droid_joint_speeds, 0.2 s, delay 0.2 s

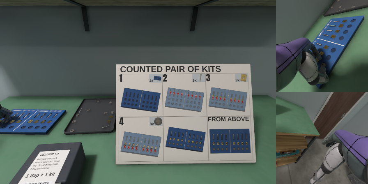R joints -52 63 134 130 106 -79 19, 332 -398 239, 18 0 -98, 98 0 18, 96, tips 15 -12 123, 21 106 124, 4 106 125, -13 107 122. L joints 118 131 -98 60 138 -63 -70, 85 741 15, 3 1 -100, -97 -25 -4, 13, tips 17 -27 106, 18 -67 107, 6 -43 74, -10 -40 66. Torso joints 257. Base. Head 45 27. Camera 194 65 369, 63 63 -45, 71 -71 0

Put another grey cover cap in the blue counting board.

[0.00, 0.00, 0.00, -0.01, 0.00, 0.00, 0.00, 0.00, 0.000, 0.000, 0.000, 0.000, 0.000, 0.000, 0.000, 0.000, 0.000, 0.000, 0.000, 0.000, -0.48, 0.14, 0.51, 0.20, 0.06, -0.11, 0.34, 0.87, 0.000, 0.000, 0.000, 0.000, 0.000, 0.000, 0.000, 0.000, 0.000, 0.000, 0.000, 0.000, -0.001, 0.000, 0.000, 0.00, 0.00, 0.00]
